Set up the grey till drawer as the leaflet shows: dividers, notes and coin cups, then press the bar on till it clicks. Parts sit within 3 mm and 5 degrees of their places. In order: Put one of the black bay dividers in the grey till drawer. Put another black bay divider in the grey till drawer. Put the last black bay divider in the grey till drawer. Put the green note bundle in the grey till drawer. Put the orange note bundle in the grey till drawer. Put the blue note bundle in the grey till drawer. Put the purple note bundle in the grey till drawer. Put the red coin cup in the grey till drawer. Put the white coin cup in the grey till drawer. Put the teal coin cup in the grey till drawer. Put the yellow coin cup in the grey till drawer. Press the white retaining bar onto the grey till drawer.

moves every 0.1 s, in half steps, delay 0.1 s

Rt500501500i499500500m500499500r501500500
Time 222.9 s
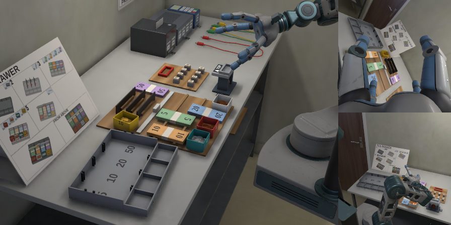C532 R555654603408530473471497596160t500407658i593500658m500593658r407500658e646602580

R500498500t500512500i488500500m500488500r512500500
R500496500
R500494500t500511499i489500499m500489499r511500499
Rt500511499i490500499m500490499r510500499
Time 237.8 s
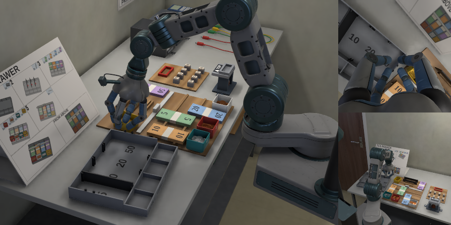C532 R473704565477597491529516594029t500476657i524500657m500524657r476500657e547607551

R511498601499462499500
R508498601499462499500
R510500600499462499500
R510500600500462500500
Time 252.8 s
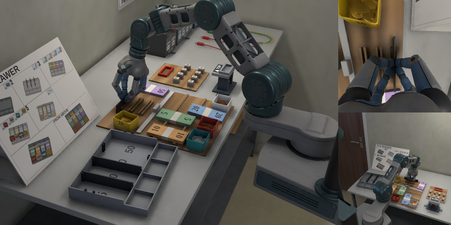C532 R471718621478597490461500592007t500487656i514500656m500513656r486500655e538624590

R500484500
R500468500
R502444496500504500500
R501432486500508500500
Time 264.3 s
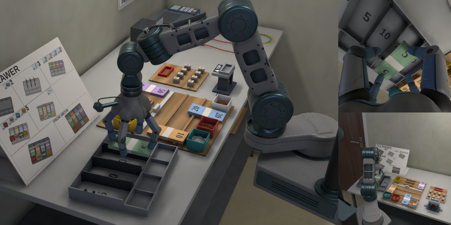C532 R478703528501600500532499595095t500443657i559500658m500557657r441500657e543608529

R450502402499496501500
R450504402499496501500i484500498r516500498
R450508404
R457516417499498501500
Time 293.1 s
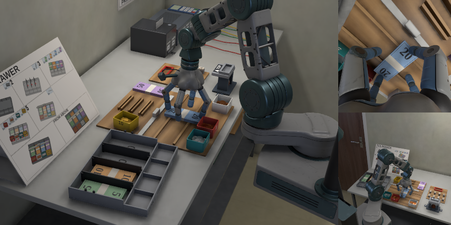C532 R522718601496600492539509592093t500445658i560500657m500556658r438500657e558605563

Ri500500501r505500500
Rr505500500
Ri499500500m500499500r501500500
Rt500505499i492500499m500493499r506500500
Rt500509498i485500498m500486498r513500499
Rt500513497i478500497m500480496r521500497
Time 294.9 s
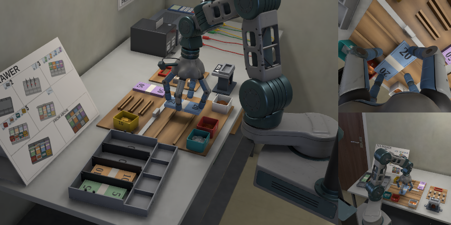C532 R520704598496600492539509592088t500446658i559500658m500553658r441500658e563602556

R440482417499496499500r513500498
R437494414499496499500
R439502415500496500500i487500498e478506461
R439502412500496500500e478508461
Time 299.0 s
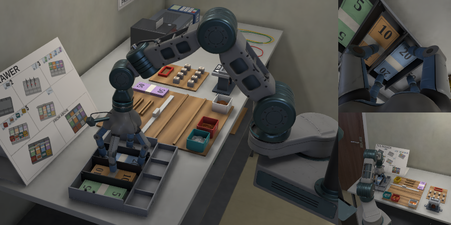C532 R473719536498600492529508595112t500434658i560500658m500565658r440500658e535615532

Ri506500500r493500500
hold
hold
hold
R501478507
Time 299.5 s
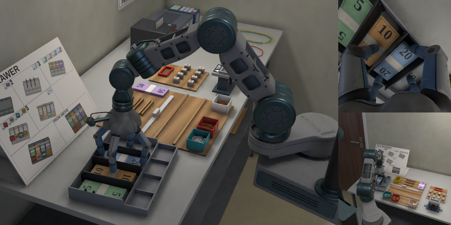C532 R473719536498600492529508595112t500434658i565500658m500565658r434500658e535615532

R502456520i502500500
R507454556500502500500
R513468588500502500500t500503500i498500500m500498500r503500500
R515484608500504500500i495500500m500495500r504500500
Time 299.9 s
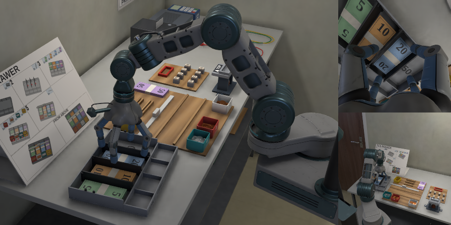C532 R475712543498600492530508595112t500434658i566500658m500565658r434500658e538612537

R518492614500504500500t500509499i486500499m500491499r513500499
R517496617t500501500i499500500m500506500r501500500
R518494611500502500500
R516494610500504500500
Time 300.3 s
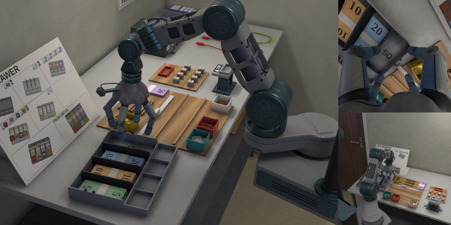C532 R479710567498600492531508595100t500439657i559500658m500558657r440500658e540612550

R516494613500504500500
R516494613500504500500
R516494610500504500500e499516558
R516494610500504500500e499520558
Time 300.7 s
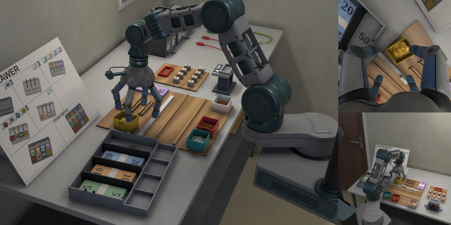C532 R483708590497600492534509594106t500437658i563500658m500563658r437500658e540614563

R516494610500504500500
R516494613
R516494613501504501500
R516494610501504501500
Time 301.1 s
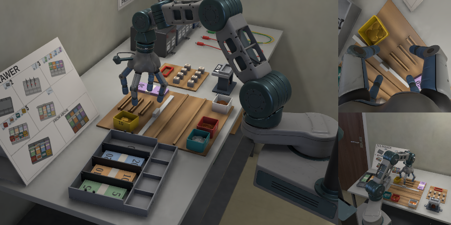C532 R487707614497600491536509593106t500437658i563500658m500563658r437500658e541619577

R516494610500504500500
R515498611500504500500
R517504607
R513518583501502501500
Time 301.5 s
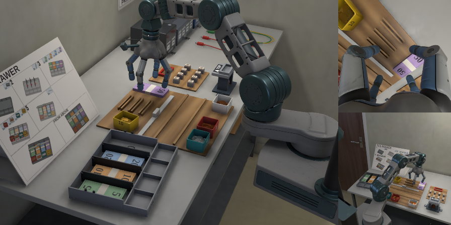C532 R491706637497600491539509592106t500437658i563500658m500563658r437500658e542627595

R508526553
R502520523
hold
R500500500
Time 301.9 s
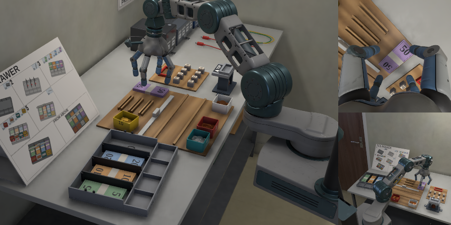C532 R492710647497600492539509591106t500437658i563500658m500563658r437500658e542632600

hold
hold
hold
R500520500
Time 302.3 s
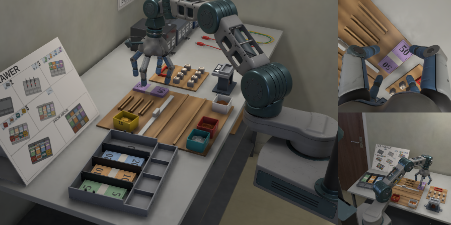C532 R492710647496600492539509591106t500437658i563500658m500563658r437500658e542631600

R499540501
R499548501
R500540500500502500500
R501524499
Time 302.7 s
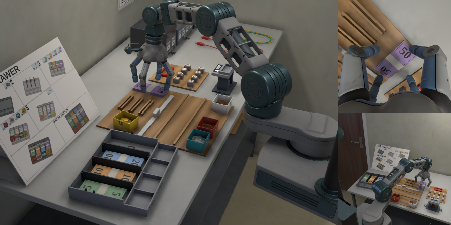C532 R492719647497600492540509591106t500437658i563500658m500563658r437500658e541634601

hold
hold
Rt500505500i496500500m500495500r505500500
Rr509500500
Ri495500500r504500500
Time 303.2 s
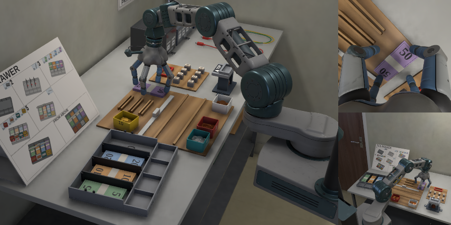C532 R492719647496600492540509591102t500440658i563500658m500561658r438500658e541634601

Rt500505500m500495500r504500500
Ri495500500m500495500r505500500
Ri495500500
Ri495500500
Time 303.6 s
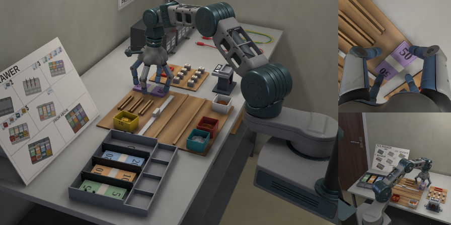C532 R492719647496600492540509591091t500445658i560500658m500555658r440500658e541634601

Ri495500500r505500500
Ri495500500
Rt500501500i499500500m500499500r501500500
Rt500505499i493500499m500493499r507500499
Rt500509499i486500499m500486498r514500499
Rt500513497i479500497m500480496r522500497
Rt500496500i494500500m500506500r506500500
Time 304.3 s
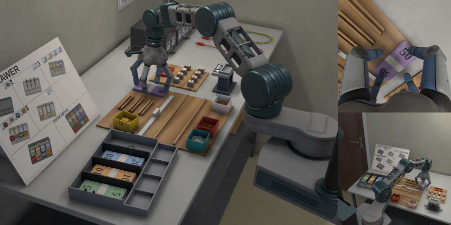C532 R492719647496600492540509591073t500453657i559500657m500545657r441500657e541634601

Rt500491501i493500500r507500500
Ri492500500m500514502r508500500
R500496500i491500500r509500500
R500482500i490500500r511500500
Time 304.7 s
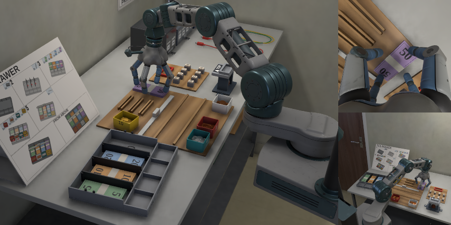C532 R492719647496600492540509591087t500446657i559500657m500553657r441500658e541634601

R500456500i489500499
R500430497i488500499r512500499
R497428473500498500500i487500499r513500499
R491446437i486500499r514500498
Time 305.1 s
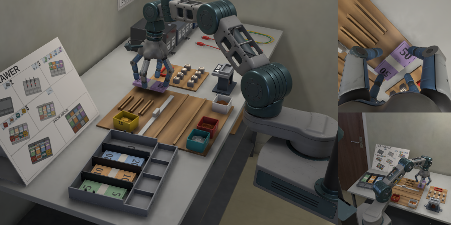C532 R492709646496600492540508591089t500446657i559500658m500554657r441500658e543629598

R487468406499496499500t500496500i489500499m500504500r511500499e498456426
R488486395499496499500e498460418
R489496393500496500500e496464419
R489498393500496500500i488500499r511500498
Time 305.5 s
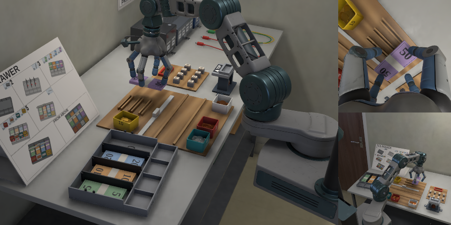C532 R489703627496600492538509592095t500443657i559500658m500557657r441500658e542620582

R488498392499496499500
R486500393499496499500r512500498
R488500395499496499500
R488498392500496500500i487500498
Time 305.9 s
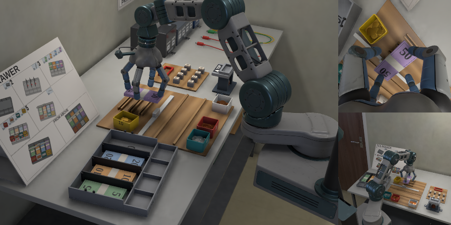C532 R486703604497600492535509593096t500442657i559500658m500557657r441500657e542614567

R488498392500496500500
R488500395500496500500r513500499
R488500395499496499500i487500498
R486498393499496499500i486500498
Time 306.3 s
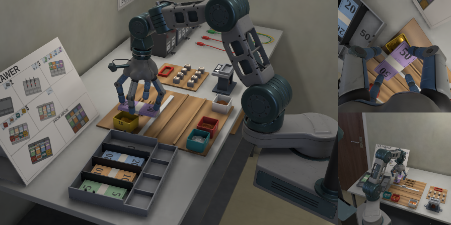C532 R483703582497600492533509594096t500442657i559500657m500557657r441500657e543611553

R488500392500496500500
R488506395500496500500r514500498
R490514412500496500500
R493526439r515500498
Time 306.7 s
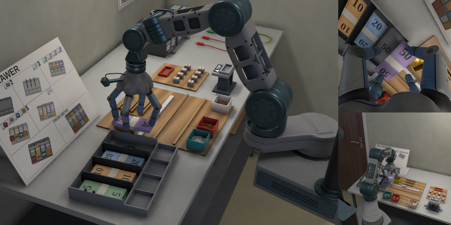C532 R480704559497600492530508595096t500442657i559500657m500557657r441500657e543610542

R497526467i485500499
R499514487r516500499
hold
hold
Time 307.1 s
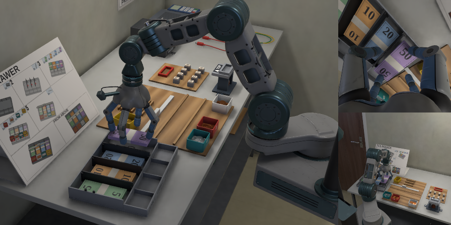C532 R479708553498600492530508595096t500442657i559500657m500557657r441500657e542610540

R500514503i484500498
R499530501500498500500r516500498
R499542501
R500542500i483500498r517500498
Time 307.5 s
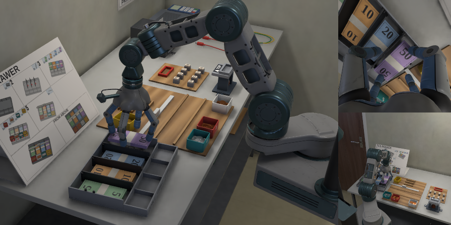C532 R479713553498600492529508595096t500442657i559500658m500557657r441500658e539612541

R500534500
R500522500t500494500i489500499m500507500r511500499
R500512500t500492500i493500500m500509500r507500500
Rt500493500i494500500r506500500
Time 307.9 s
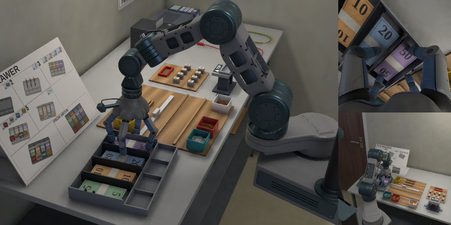C532 R478719553498600492529508595100t500439657i559500658m500559657r441500658e537614541

Ri495500500m500509500r504500500
R501502501i497500500m500509500r503500500
Ri498500500m500510500r501500500
Ri499500500r500500499
